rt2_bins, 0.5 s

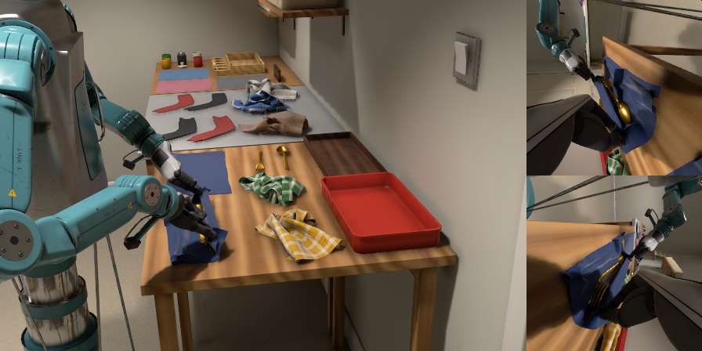R 359 -139 53, 73 0 -69, 0 100 0, 0, tips 14 40 125, 16 54 126, 7 45 63. L 354 115 46, 72 7 -69, -10 100 0, 0, tips 15 -39 125, 17 -53 126, 7 -45 63. Base. Camera 277 -1233 603, 17 92 -37, 98 -19 -3

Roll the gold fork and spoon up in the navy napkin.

0 117 128 126 126 89 114 255 128 128 128 128 128 128 128 128 128 120 128 127 131 87 120 254 128 128 128 128 128 128 128 128 128 128 128 128
